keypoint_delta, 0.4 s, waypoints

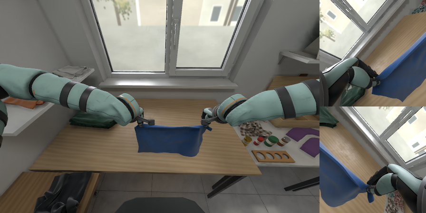R 203 379 314, 0 100 0, 2 0 100, 0, tips 9 32 105, 17 45 105, 4 45 106. L -87 379 317, 0 100 0, -3 0 -100, 0, tips 15 -31 105, 18 -44 106, 4 -42 104. Base. Head 0 40. Camera 1531, 0 66 75, 100 0 0

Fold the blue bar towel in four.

R499500500501499504501499495t506520492i499488495m500493497 L500501501t501479491i498516493m501502498 B500500499
